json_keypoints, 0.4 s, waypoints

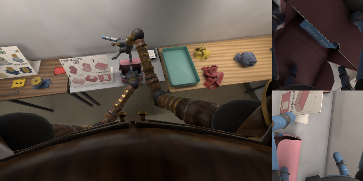R 738 114 331, 29 58 -76, 90 -44 2, 139, tips 0 -80 179, 146 0 158, 0 79 179, -142 -1 160. L 655 7 99, 76 5 -65, -65 -4 -76, 188, tips 0 105 179, 104 0 179, 0 -103 179, -104 0 179. Base. Camera 90 -3 1043, 37 -2 -93, -6 -100 0
{"right": {"points": [702.7, 45.1, 422.3, 666.1, 148.8, 329.4, 809.4, 79.5, 331.8], "thumb": [0.0, -79.6, 179.0], "index": [145.7, 0.4, 157.8], "middle": [0.0, 79.2, 178.8], "ring": [-142.2, -0.5, 160.3]}, "left": {"points": [563.9, 0.9, 176.7, 587.4, 2.4, 19.6, 722.4, 11.2, 177.7], "thumb": [0.0, 105.1, 178.8], "index": [103.9, 0.0, 179.1], "middle": [-0.1, -102.6, 179.4], "ring": [-104.4, -0.2, 179.3]}, "base": [0.0, 0.0, 0.000]}

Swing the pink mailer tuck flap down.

{"right": {"points": [700.8, 39.9, 412.8, 663.8, 144.3, 320.7, 806.8, 73.9, 321.4], "thumb": [0.0, -79.5, 179.0], "index": [145.9, 0.4, 158.1], "middle": [0.0, 79.5, 178.8], "ring": [-151.9, -1.8, 151.3]}, "left": {"points": [550.0, 2.2, 181.3, 566.9, 2.7, 21.5, 710.4, 11.8, 179.6], "thumb": [0.0, 105.0, 178.1], "index": [102.9, 2.2, 179.6], "middle": [0.1, -108.4, 177.4], "ring": [-102.4, 3.8, 179.3]}, "base": [0.2, 0.0, 0.000]}
